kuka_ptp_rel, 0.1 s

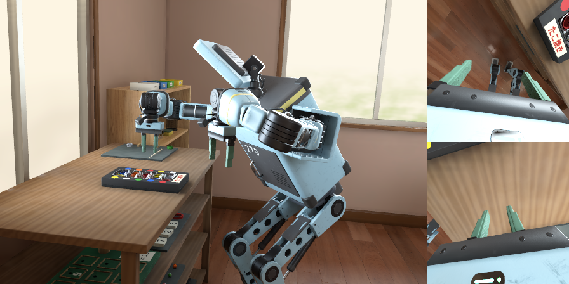R joints 122 59 -73 115 93 -103 3, 480 -290 83, 1 0 -100, 80 -60 1, 38. L joints 136 40 -77 131 -72 100 -87, 373 144 132, 1 0 -100, 0 -100 0, 110. Torso joints 253. Base. Camera 1024 1337 453, -45 -87 -19, -89 45 4

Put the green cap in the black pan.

R: PTP_REL {A1 -0.76, A2 4.88, A3 0.98, A4 2.23, A5 0.70, A6 0.20, A7 -2.57}
